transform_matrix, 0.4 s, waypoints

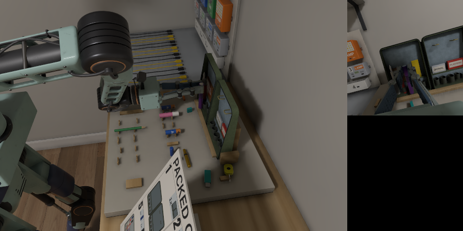R 600 159 132, 100 -1 2, -1 -100 0, 15. Base. Camera 449 -481 618, 8 73 -68, 99 -15 -4
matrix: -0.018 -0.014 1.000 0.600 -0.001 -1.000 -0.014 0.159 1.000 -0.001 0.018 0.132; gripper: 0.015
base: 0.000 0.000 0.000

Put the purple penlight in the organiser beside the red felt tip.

matrix: -0.027 -0.014 1.000 0.599 -0.017 -1.000 -0.014 0.156 0.999 -0.018 0.027 0.161; gripper: 0.010
